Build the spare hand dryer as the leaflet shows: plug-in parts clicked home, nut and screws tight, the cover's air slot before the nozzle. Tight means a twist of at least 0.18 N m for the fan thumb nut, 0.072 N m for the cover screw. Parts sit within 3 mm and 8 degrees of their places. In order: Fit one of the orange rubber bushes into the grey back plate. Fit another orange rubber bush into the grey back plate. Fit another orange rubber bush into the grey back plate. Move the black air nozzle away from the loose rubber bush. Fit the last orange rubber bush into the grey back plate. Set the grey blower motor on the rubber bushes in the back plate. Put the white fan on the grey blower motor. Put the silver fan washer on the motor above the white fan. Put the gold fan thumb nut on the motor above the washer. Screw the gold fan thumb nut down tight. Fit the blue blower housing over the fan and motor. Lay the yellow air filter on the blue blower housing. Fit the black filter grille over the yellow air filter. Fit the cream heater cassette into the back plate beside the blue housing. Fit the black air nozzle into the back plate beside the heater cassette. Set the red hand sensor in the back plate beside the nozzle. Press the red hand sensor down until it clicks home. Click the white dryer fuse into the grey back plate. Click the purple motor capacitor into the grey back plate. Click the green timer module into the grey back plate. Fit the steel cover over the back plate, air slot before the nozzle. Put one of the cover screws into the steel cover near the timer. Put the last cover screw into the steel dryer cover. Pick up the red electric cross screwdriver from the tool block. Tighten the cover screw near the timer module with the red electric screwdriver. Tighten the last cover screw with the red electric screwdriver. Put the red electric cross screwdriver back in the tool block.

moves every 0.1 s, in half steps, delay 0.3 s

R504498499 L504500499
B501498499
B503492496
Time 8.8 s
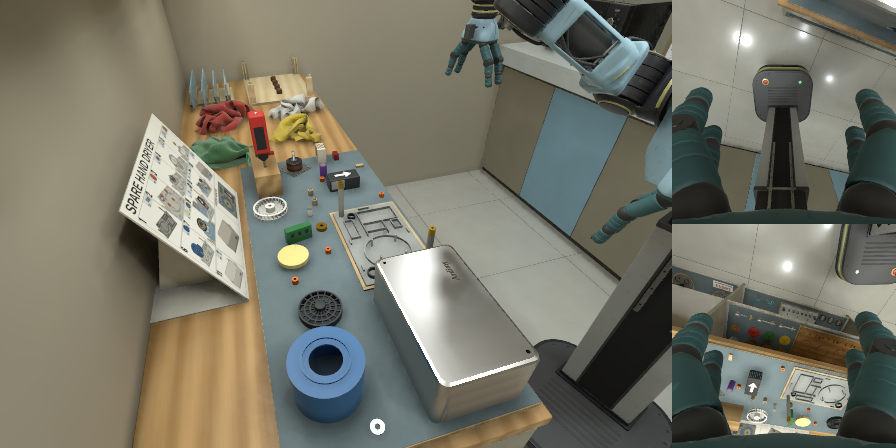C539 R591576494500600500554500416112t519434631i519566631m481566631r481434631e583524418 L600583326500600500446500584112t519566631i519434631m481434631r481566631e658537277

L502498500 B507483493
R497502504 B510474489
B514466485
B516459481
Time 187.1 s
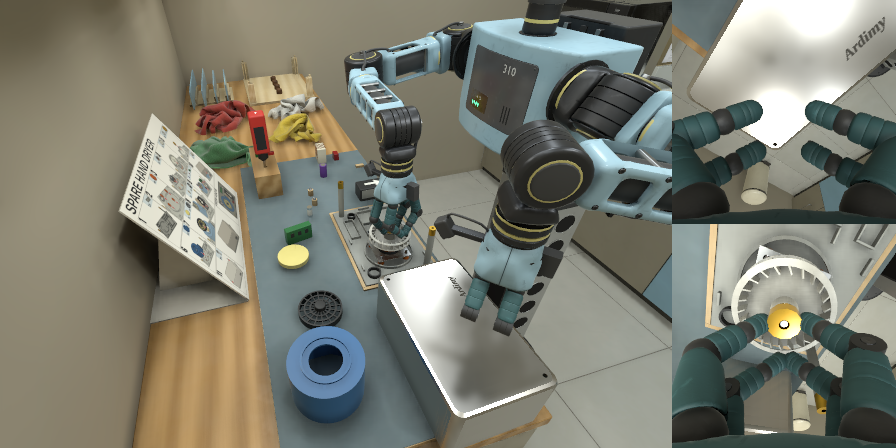C539 R529625393504600491591500541020t519482630i519518631m481507627r481496626e518568474 L550603324500600501553500585028t519522610i519478609m481478609r481522609e626561320

R484500507500622502500t500516494i498474488
R490498508498590502500i498475488
R495498505498552500500t500515494i498475488r500510494
Ri498475488m500490494
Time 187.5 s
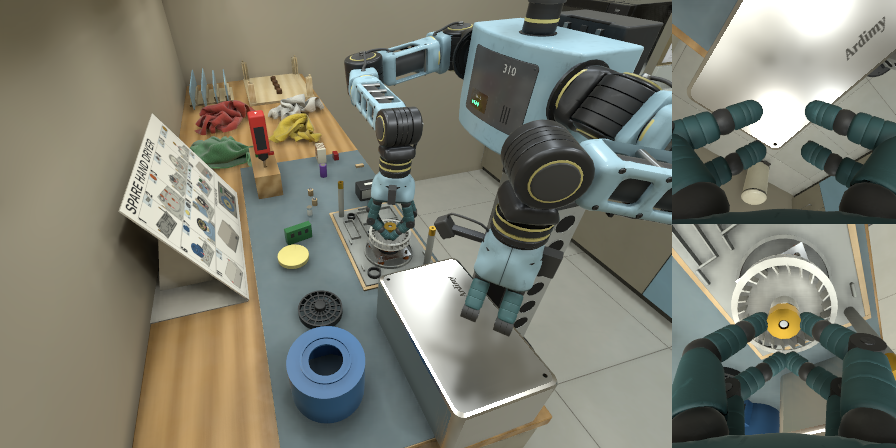C539 R526625393496600491593501462020t519482630i519518631m481507627r481496626e519569474 L550603324500600501553500585028t519522610i519478609m481478609r481522609e626560320

Ri498476488
Rt500516494i498475488m500489494r500511494
Rt500517494i498474488m500488494
Rt500513495i499480491m500490495r500509495
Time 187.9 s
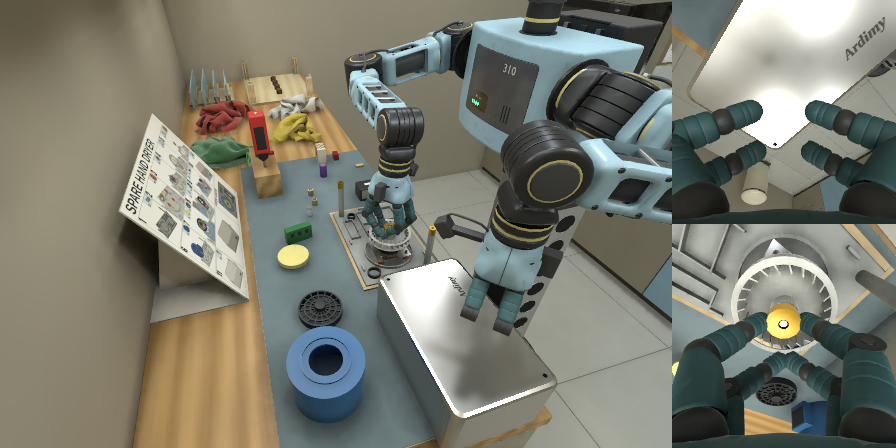C539 R525625394493599492577500436020t519482630i519518631m481507627r481496626e519569474 L550603324500600501553500585028t519522610i519478609m481478609r481522609e626560320

Rt500505499i499493498m500497499r500503499
Rt500499500i500501500m500501500r500499500
Rt500497500i500503500m500503500r500497500
R502500502t500495500i500505500m500505500r500495500
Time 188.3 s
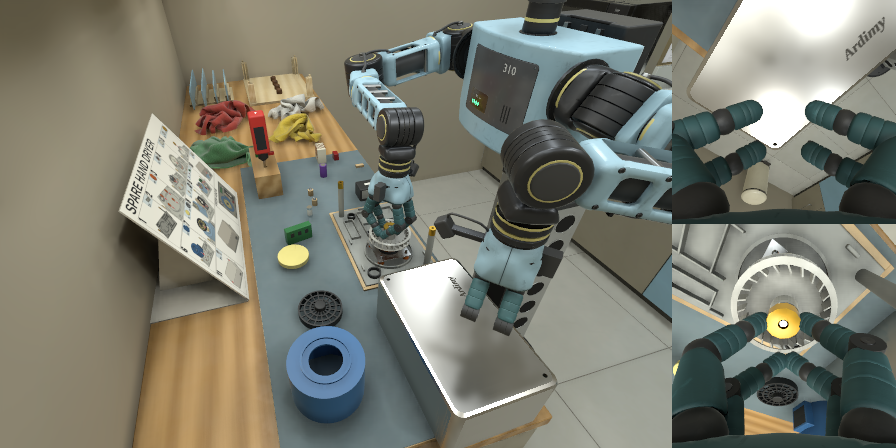C539 R525625394493599492577500436020t519482630i519518631m481507627r481496626e519569474 L550603324500600501553500585028t519522610i519478609m481478609r481522609e626560320

Rt500493500i500507500m500511502r500486503
Ri500505500m500513503r500485504
Rt499499500m500511503r500486503
R502498502500496500500m500507502r500491502
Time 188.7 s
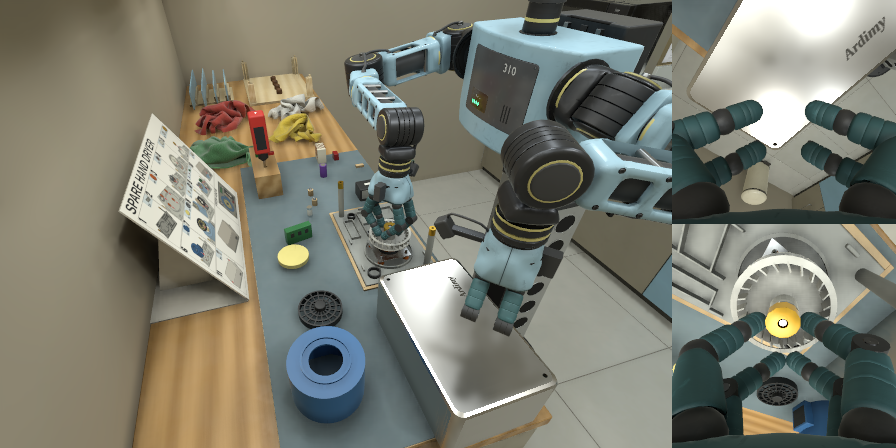C539 R525624394493599492577500436027t519478631i519521631m481510627r481493627e519569474 L550603324500600501553500585028t519522610i519478609m481478609r481522609e626560320

R504498501500474500500m500504501
R509498498500444500500m500503501
R514498499500408500500
R519500497500380500500r500499500
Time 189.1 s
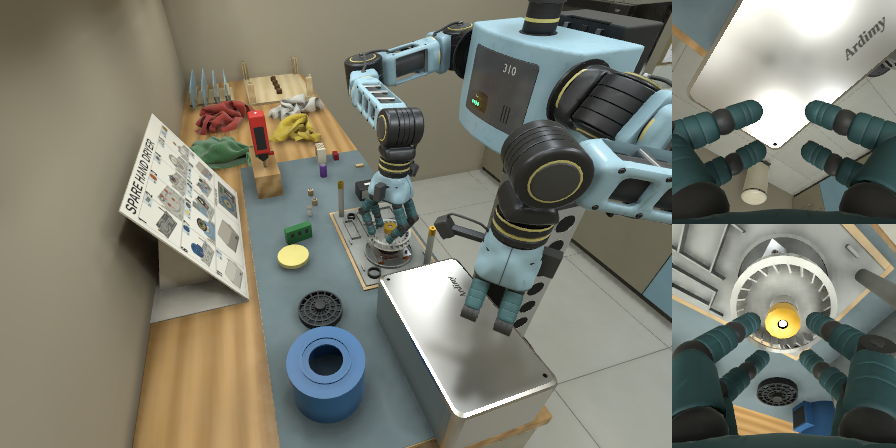C539 R525625394493599492577500436036t518474631i519526631m481523630r481477630e519569474 L550603324500600500553500585028t519522610i519478609m481478609r481522609e626560320

R522498502500364500500
R522498504500356500500
R521498508500354500500
R520498512500354500500
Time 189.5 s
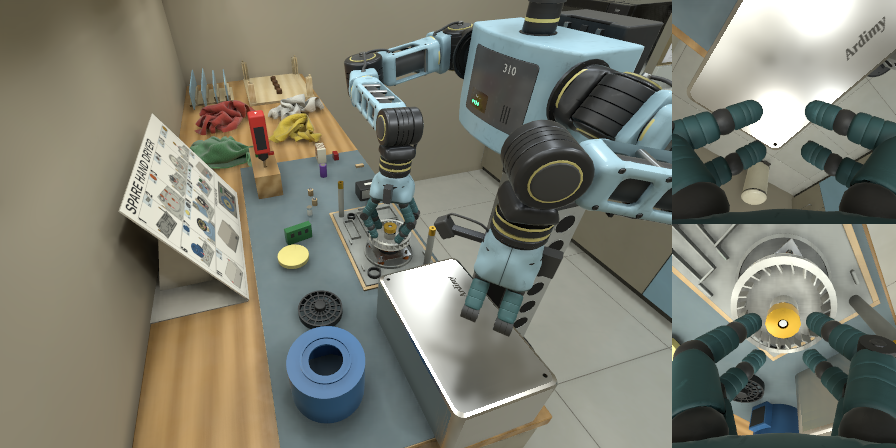C539 R526625393497600491596500473035t518475631i519526631m481525631r481475631e519569475 L550603324500600501553500585028t519522610i519478609m481478609r481522609e626560320

R517500515500354500500
R515498517500354500500
R512498521500354500500
R508498522500354500500
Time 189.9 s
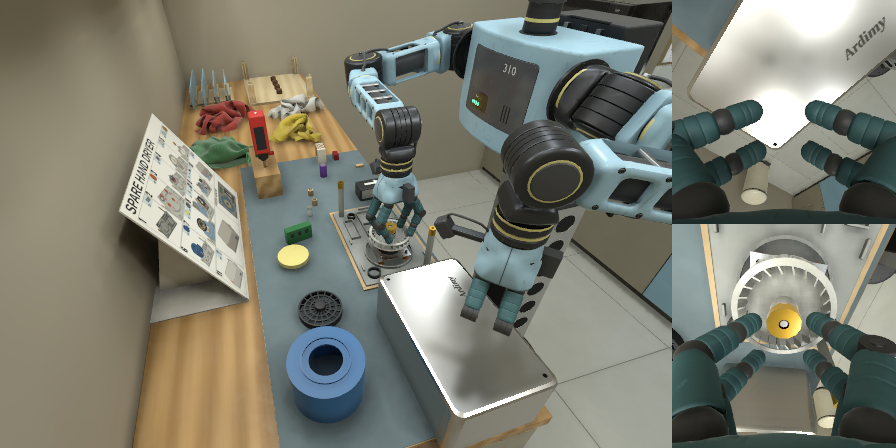C539 R530624394505600492586500551035t518475631i519526631m481525631r481475631e519569474 L550603324500600501553500585028t519522610i519478609m481478609r481522609e626560320

R504498523500354500500
R500500524500354500500
R496500524502354500500
R492500521502354500500
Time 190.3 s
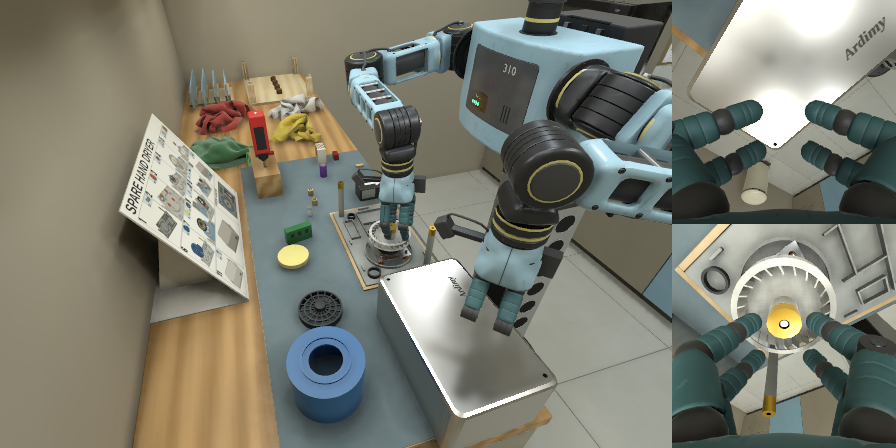C539 R532624396509600498522500598035t518475631i519526631m481525631r481475631e519568474 L550603324500600501553500585028t519522610i519478609m481478609r481522609e626560320

R487498518502354500500
R485498515500356498500
R486498512500372498500
R488498510500394498500t500505500i500494500m500495500r500506500
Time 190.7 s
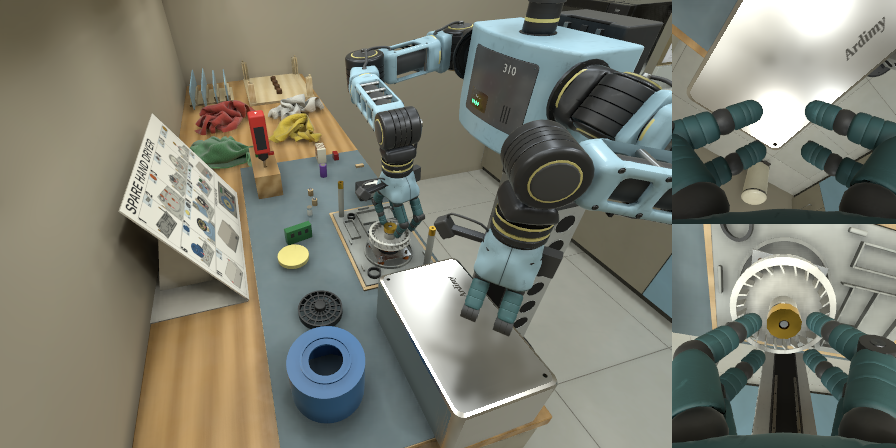C539 R531625400507600507436499577035t518475631i519526631m481525631r481475631e519566473 L550603324500600501553500585028t519522610i519478609m481478609r481522609e626560320

R491498506500430500500t500510500i500490500r500510500
R495498503t500505500i500495500m500495500r500505500
Rt500505500i500495500m500495500r500505500
Rt500499500i500500499m500495500
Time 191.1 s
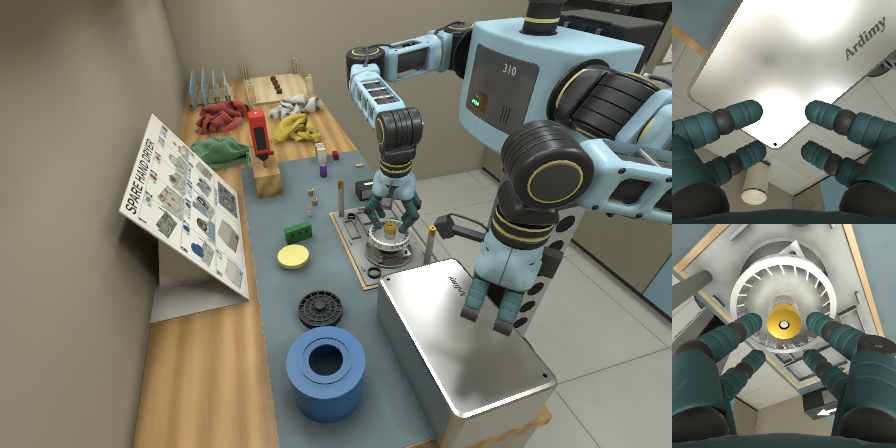C539 R528624402502599510402500518030t518477631i519523631m481523631r481477631e519565473 L550603324500600501553500585028t519522610i519478609m481478609r481522609e626560320

Rt500512495i500481492m500483493r500517493
Rt500523489i500466482m500469483r500532483
Rt500527486i500461477m500467478r500534478
R502498502500504500500t500525488i500464479m500479486r500521486
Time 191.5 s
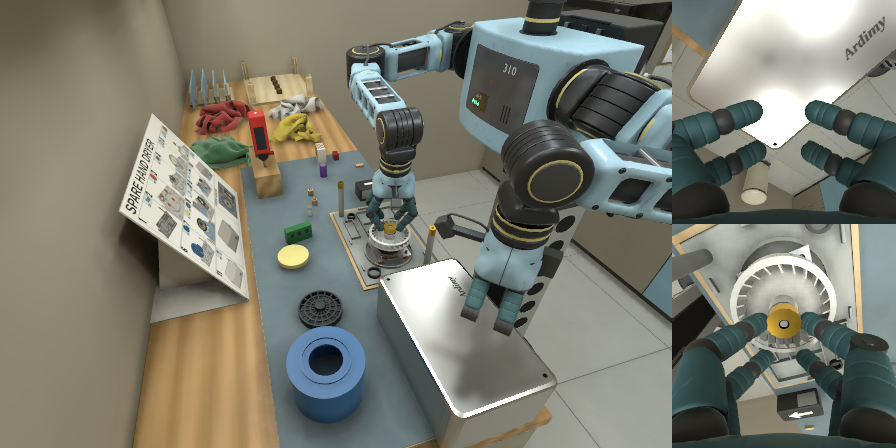C539 R528624402500599510400500507024t518481631i519520631m481518631r481483631e519565472 L550603324500600501553500585028t519522610i519478609m481478609r481522609e626560320

R506498503500524500500t501522490i500466482m500481489r500519488
R508500501500550500500t501521491i500468483m500483490r500517490
R513500498498582502500i500469484r500516490
R515500497498604502500t500520492m500484491r500515491
